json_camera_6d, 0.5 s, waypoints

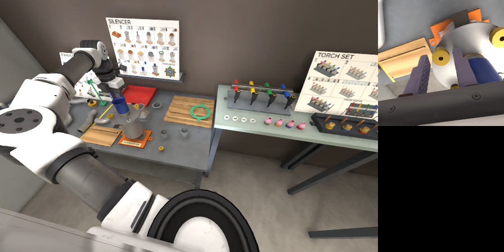R -337 -118 627, -1 67 74, 95 23 -20, 35. Base. Head 11 49. Camera 608, 0 -66 -75
{"arm": {"position": [-0.337, -0.118, 0.627], "rotation": [0.305, -0.707, 0.638, 0.952, 0.231, -0.199], "gripper": 0.035}, "base": [0.000, 0.000, 0.000], "head": [0.199, 0.848]}

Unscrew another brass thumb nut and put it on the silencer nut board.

{"arm": {"position": [-0.341, -0.127, 0.624], "rotation": [0.982, -0.137, 0.128, 0.188, 0.734, -0.652], "gripper": 0.035}, "base": [0.000, 0.000, 0.000], "head": [0.198, 0.848]}
